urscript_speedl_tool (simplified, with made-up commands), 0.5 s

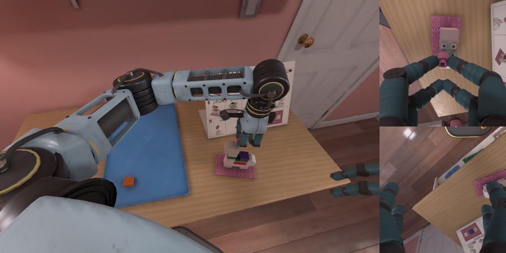R 355 324 77, 0 100 0, -88 0 48, 112, tips 19 -66 131, 19 66 131, -19 66 131, -19 -66 131. L 174 426 282, 4 100 0, 8 0 100, 9, tips 19 13 129, 19 -12 130, -19 -4 128, -19 6 128. Base. Camera 644, 0 79 62, 100 0 0

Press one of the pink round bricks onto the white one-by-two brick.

right: speedl(in_tool([0.000, 0.001, 0.000, 0.00, 0.00, 0.00]), a=5)
right: rq_move(0)
right: set_thumb([0.000, 0.000, 0.000])
right: set_index([0.000, 0.000, 0.000])
right: set_middle([0.000, 0.000, 0.000])
right: set_ring([0.000, 0.000, 0.000])
left: speedl(in_tool([-0.004, 0.000, 0.006, 0.00, 0.00, 0.02]), a=5)
left: rq_move(255)
left: set_thumb([0.000, 0.022, 0.016])
left: set_index([0.000, -0.025, 0.025])
left: set_middle([0.000, -0.026, 0.025])
left: set_ring([0.000, 0.026, 0.025])
set_base([0.000, 0.000, 0.000])
